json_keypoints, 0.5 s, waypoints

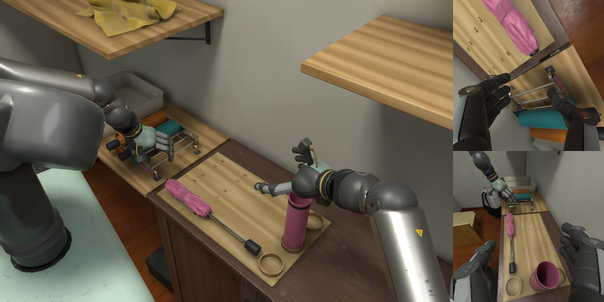R 543 97 306, 2 88 -48, 99 4 12, 110, tips 0 -65 145, 23 63 147, 0 62 147, -23 62 147. L 411 529 121, 42 5 -91, -78 53 -34, 62, tips 0 41 145, 23 -38 147, 0 -39 147, -23 -39 147. Base. Camera 94 -343 901, 42 63 -65, 82 -57 -2
{"right": {"points": [541.1, -8.4, 362.9, 479.1, 94.4, 298.1, 607.7, 99.9, 313.5], "thumb": [0.0, -65.1, 145.2], "index": [23.0, 63.0, 147.2], "middle": [0.0, 62.2, 146.9], "ring": [-23.0, 62.2, 147.0]}, "left": {"points": [360.8, 523.6, 229.8, 379.3, 550.7, 107.2, 443.6, 507.5, 135.0], "thumb": [0.0, 41.0, 144.5], "index": [23.0, -38.5, 146.6], "middle": [0.0, -39.0, 146.6], "ring": [-23.0, -38.8, 146.6]}, "base": [0.0, 0.0, 0.000]}

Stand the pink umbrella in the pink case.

{"right": {"points": [541.1, -8.5, 363.0, 479.1, 94.3, 298.2, 607.6, 99.8, 313.7], "thumb": [0.0, -64.6, 145.1], "index": [23.0, 63.4, 147.1], "middle": [0.0, 62.1, 146.8], "ring": [-23.0, 62.0, 146.9]}, "left": {"points": [379.6, 451.7, 221.4, 373.5, 438.1, 95.3, 453.0, 435.2, 119.1], "thumb": [0.0, 40.7, 144.6], "index": [23.0, -38.2, 146.7], "middle": [0.0, -39.9, 146.7], "ring": [-23.0, -39.5, 146.7]}, "base": [0.1, 0.0, 0.000]}
